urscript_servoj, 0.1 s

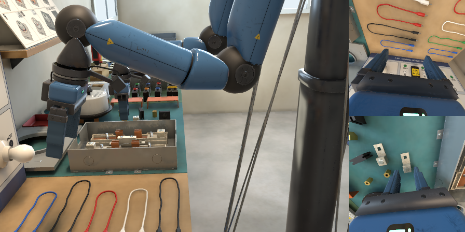R joints 3 8 83 0 -91 -6, 484 -238 59, 0 0 -100, -5 100 0, 38. L joints 11 10 106 0 -101 -11, 525 305 203, 24 5 -97, -1 100 5, 94. Torso joints 845. Base. Camera 303 926 475, 0 -94 -35, -100 1 -3
servoj([0.0537, 0.1394, 1.4442, -0.0021, -1.5852, -0.1024]) # right
rq_move(153) # right
servoj([0.1984, 0.1660, 1.8446, -0.0006, -1.7624, -0.1977]) # left
rq_move(0) # left
set_torso([0.845])
set_base([0.000, 0.000, 0.0000])

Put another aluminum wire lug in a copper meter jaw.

servoj([0.0514, 0.1428, 1.4230, -0.0022, -1.5674, -0.0997]) # right
servoj([0.1985, 0.1665, 1.8438, -0.0006, -1.7622, -0.1977]) # left
set_base([0.000, 0.000, -0.0002])
